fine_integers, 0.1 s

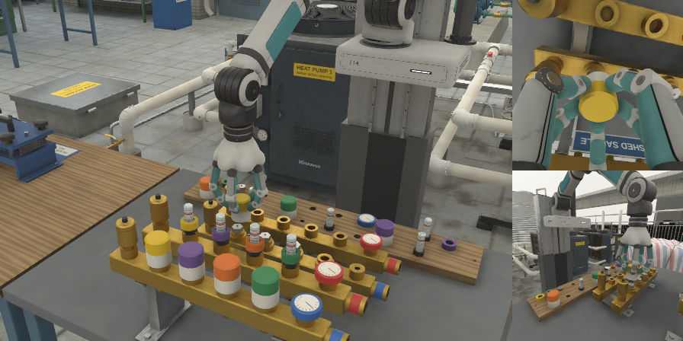R 722 -94 165, 0 1 -100, 67 75 1, 36, tips 0 -25 146, 25 -8 146, 16 22 146, -15 22 146, -24 -8 146. Base. Camera 1520 390 712, -78 -43 -45, -49 87 0
72223,-9376,16452,-11167,-29302,-119,3616,0,-2491,14639,2475,-753,14644,1553,2180,14624,-1548,2158,14600,-2430,-759,14619,0,0,0

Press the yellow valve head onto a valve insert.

72578,-9959,16022,-11196,-29357,-74,2145,0,-1000,13907,488,-114,13581,330,425,13552,-394,486,13582,-455,-185,13561,-12,5,0
